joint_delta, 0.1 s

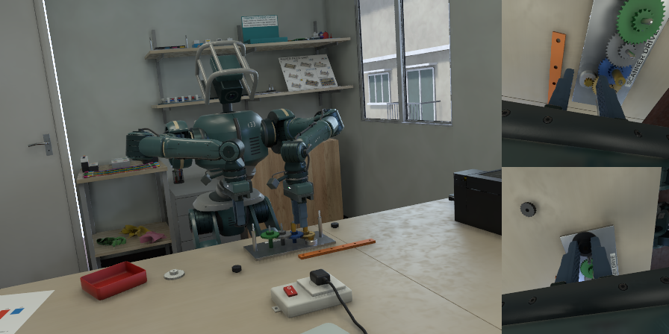R joints 99 30 -101 88 -81 84 -34, 503 -127 864, -1 0 -100, -100 -1 1, 17. L joints 98 10 -107 64 104 -80 -38, 554 44 840, 0 1 -100, -100 0 0, 33. Torso joints 285. Base. Camera 1726 -459 1233, -94 29 -17, 31 94 -10

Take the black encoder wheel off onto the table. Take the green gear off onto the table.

R472556480522470469467494 L520467501530519504558500 B500500500
